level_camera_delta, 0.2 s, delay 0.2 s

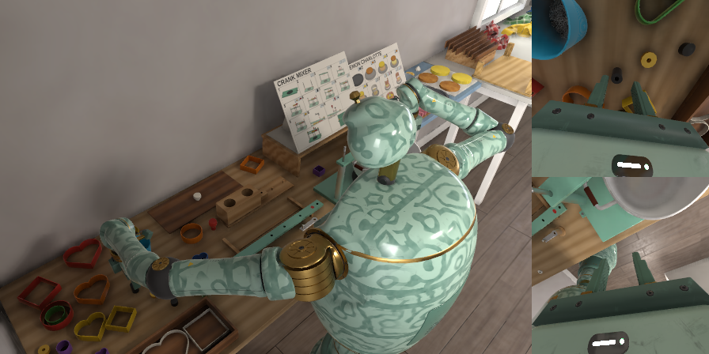R 438 824 1116, -1 100 -1, 89 1 46, 42. L -404 1059 763, 0 100 -1, 61 -1 -79, 41. Base. Camera 1943, 0 65 76, 100 0 0

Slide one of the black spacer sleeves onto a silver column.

R500500500500500500500 L497512504 B500500500
